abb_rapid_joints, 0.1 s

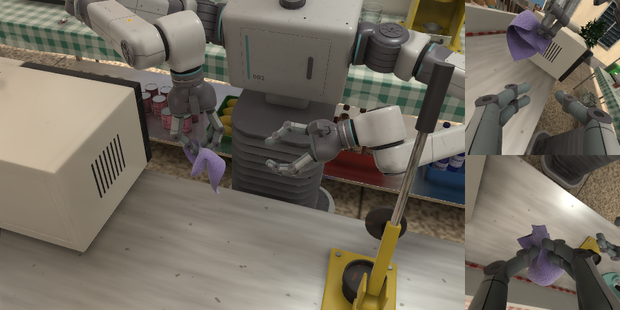R joints 135 35 -105 89 -63 85 110, 570 -80 1052, 5 14 -99, -53 84 9, 7, tips 0 -14 144, 12 6 145, -12 14 145. L joints 93 71 -84 124 -49 34 -117, 488 57 1005, 16 -89 -42, -84 -35 42, 38, tips 0 28 145, 12 -27 146, -12 -27 146. Torso joints 153. Camera 1176 183 1602, -72 -23 -66, -31 95 0
T_ROB_R: MoveAbsJ [135.1,34.8,-105.1,89.3,-62.9,85.3,110.0], vmax, fine, tool0;
T_ROB_R: g_MoveTo 7.0;
T_ROB_R: Set_thumb [0.0,-14.0,144.3];
T_ROB_R: Set_index [11.5,6.1,145.5];
T_ROB_R: Set_middle [-11.5,14.2,145.4];
T_ROB_L: MoveAbsJ [92.7,71.5,-84.4,124.1,-48.9,34.2,-116.6], vmax, fine, tool0;
T_ROB_L: g_MoveTo 38.0;
T_ROB_L: Set_thumb [0.0,28.2,145.4];
T_ROB_L: Set_index [11.5,-26.8,146.3];
T_ROB_L: Set_middle [-11.5,-26.8,146.3];
Set_torso [152.6];

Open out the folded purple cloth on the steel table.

T_ROB_R: MoveAbsJ [135.1,36.8,-104.4,90.5,-61.7,84.6,100.5], vmax, fine, tool0;
T_ROB_R: g_MoveTo 0.0;
T_ROB_R: Set_thumb [0.0,-1.6,138.7];
T_ROB_R: Set_index [11.5,-3.5,141.2];
T_ROB_R: Set_middle [-11.5,4.1,141.7];
T_ROB_L: MoveAbsJ [90.9,71.5,-83.5,124.7,-47.4,32.0,-119.8], vmax, fine, tool0;
T_ROB_L: g_MoveTo 38.1;
T_ROB_L: Set_thumb [0.0,28.5,145.5];
T_ROB_L: Set_index [11.5,-26.7,146.2];
T_ROB_L: Set_middle [-11.5,-26.7,146.2];
